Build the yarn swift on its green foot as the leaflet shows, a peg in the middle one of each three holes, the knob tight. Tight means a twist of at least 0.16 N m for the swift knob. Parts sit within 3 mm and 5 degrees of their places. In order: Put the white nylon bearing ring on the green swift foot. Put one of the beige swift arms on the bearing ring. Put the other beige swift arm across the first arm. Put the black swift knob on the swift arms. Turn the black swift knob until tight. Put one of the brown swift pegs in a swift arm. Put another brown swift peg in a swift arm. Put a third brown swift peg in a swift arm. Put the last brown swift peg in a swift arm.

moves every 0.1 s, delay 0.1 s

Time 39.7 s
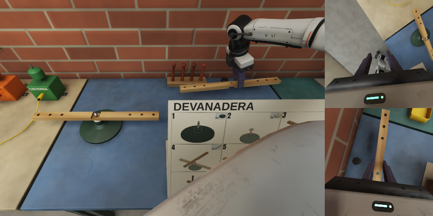C549 R586606385537593506515500401030e601530319 L390545253500600500544500590055e379512186 E469548

R456483488500495500500
R450493487499494500500
R448497486499494500500
R448497486500494500500
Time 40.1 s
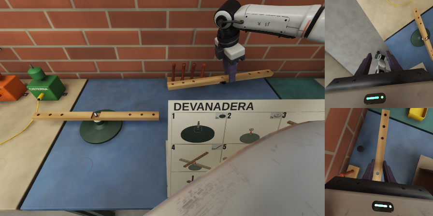C549 R567599380537593509523500403030e595528323 L390545253500600500544500590055e379512186 E469548

R449497486500494500500e475492513
R448498487500494501500e471489513
R448498487500494501500
R448497486499494501500
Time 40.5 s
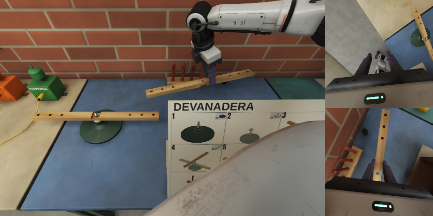C549 R547598374537592512531500405030e586525327 L390545253500600500544500590055e379512186 E469548

R448497486499493501500
R449497487500491501500
R449498487500488500500
R448497487500485500500
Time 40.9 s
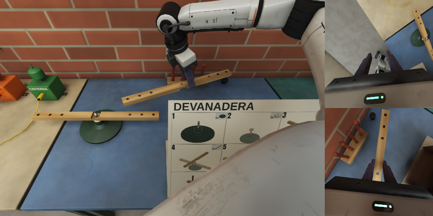C549 R522597367534592516543500410030e567522332 L390545253500600500544500590055e379512186 E469548

R448497487500483501500
R450498488500481501500
R452498489500480501500e470494499
R453497490500479501500
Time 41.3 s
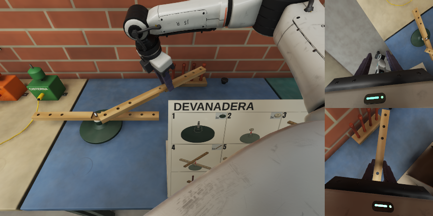C549 R503596362530592524563500422030e555522333 L390545253500600500544500590055e379512186 E469548

R453497490500479500500
R453498489499479500500
R453498488499479501500
R453497488500479501500
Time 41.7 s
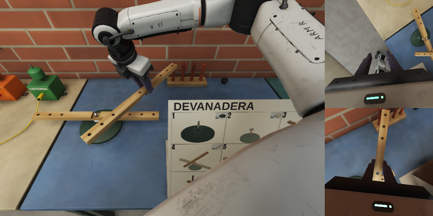C549 R479595357520593532586499449030e538520331 L390545253500600500544500590055e379512186 E469548

R454497488500479501500
R453498488500479501500
R454500489500480500500
R456504489500481500500
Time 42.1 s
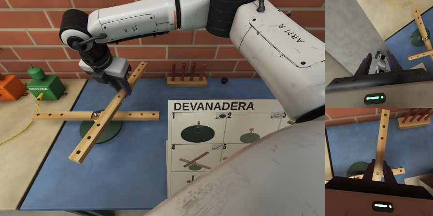C549 R461594352510593536597499475030e529521329 L390545253500600500544500590055e379512186 E469548

R461509490500483501500
R474515493500488501500
R488516497500494501500
R496511499
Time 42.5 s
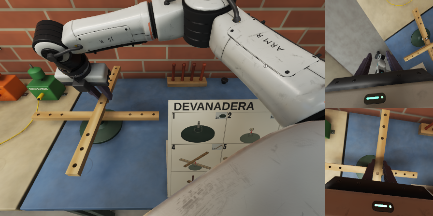C549 R445598348501593537600499500030e519524325 L390545253500600500544500590055e379512186 E469548

hold
hold
R501499500500500500500
hold
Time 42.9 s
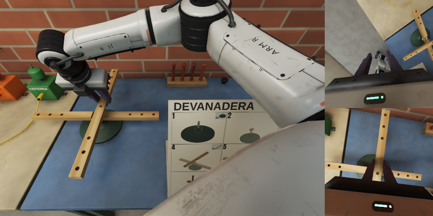C549 R444601347500593537600500502030e518526325 L390545253500600500544500590055e379512186 E469548

hold
hold
R493501499
R485502499
R482504499500501500500
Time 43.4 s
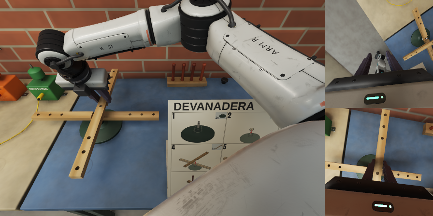C549 R443601347500593537600500502030e517526324 L390545253500600500544500590055e379512186 E469548

R483506499
R489510499
R495512500
R499513501
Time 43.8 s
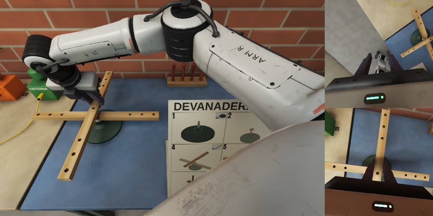C549 R436605347500593537600499501030e510530320 L390545253500600500544500590055e379512186 E469548

R500511500
R500507499
hold
hold
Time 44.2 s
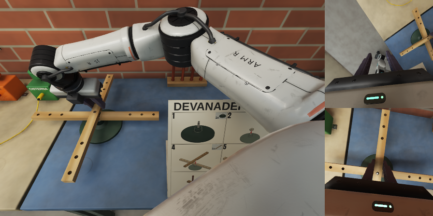C549 R436609347500593537600500501030e510532320 L390545253500600500544500590055e379512186 E469548

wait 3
R500500500
R500502500
R500504500
R500504500
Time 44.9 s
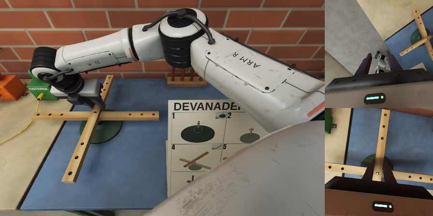C549 R436610347500593537600500501030e510532320 L390545253500600500544500590055e379512186 E469548

R500504500
R500506500
R500504500
R500502500
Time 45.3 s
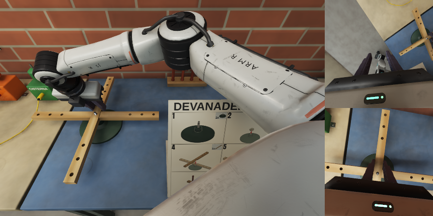C549 R436612347500593537600500501030e509533320 L390545253500600500544500590055e379512186 E469548

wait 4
R500500500500500500523
hold
hold
hold
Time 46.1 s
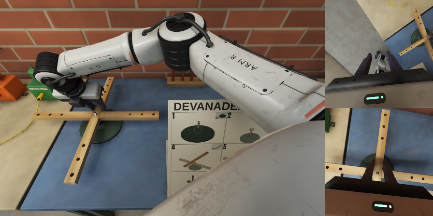C549 R436612347500593537600500501052e509533320 L390545253500600500544500590055e379512186 E469548

hold
hold
hold
hold
R500490500
